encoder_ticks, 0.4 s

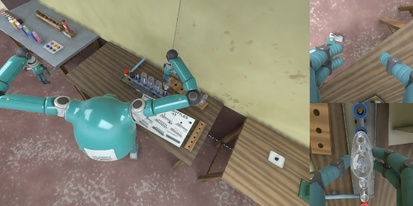R joints 95 110 -66 114 -65 99 63, 340 -416 309, -1 2 -100, -84 54 2, 28, tips 0 -23 145, 12 23 146, -12 22 147. L joints 86 122 -60 114 -64 97 32, 299 470 315, 0 0 -100, 97 24 0, 56, tips 0 37 145, 12 -36 147, -12 -36 147. Torso joints 470. Base. Camera -375 -317 1219, 48 -1 -88, 3 -100 3
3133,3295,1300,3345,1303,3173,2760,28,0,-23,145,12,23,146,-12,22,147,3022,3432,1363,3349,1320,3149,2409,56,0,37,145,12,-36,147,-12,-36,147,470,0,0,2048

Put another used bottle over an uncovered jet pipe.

3094,3307,1278,3377,1282,3111,2756,13,0,-14,143,12,18,145,-12,15,145,3022,3431,1364,3349,1320,3149,2409,56,0,37,145,12,-36,146,-12,-36,146,470,0,0,2048
